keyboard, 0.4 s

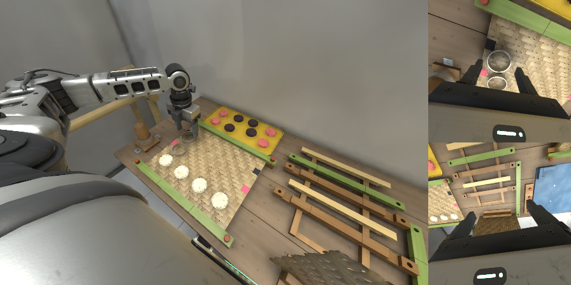R 404 126 78, 0 100 0, 85 0 -52, 110. L -106 391 408, 0 100 0, 85 0 -52, 70. Base. Head 31 49. Camera 1223, 0 75 66, 100 0 0

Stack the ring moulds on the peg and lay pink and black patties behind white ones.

L> f25 w1
